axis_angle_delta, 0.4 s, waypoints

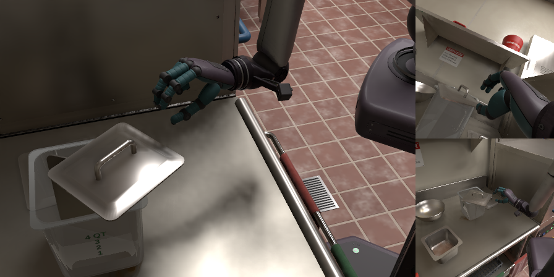R 428 361 224, 36 81 -46, 32 36 88, 34, tips 15 22 124, 24 71 125, 6 72 125, -10 40 66, -22 39 60. Camera 37 931 784, 36 -65 -68, -87 -48 0

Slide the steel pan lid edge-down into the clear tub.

position: 0.2 0.9 -3.9; rotation: 0.25 -0.48 0.84 19.6; gripper: 3.5; thumb: 0.0 0.0 0.0; middle: 0.0 -0.1 0.0; ring: 0.0 0.0 0.0; little: 0.0 0.0 0.0
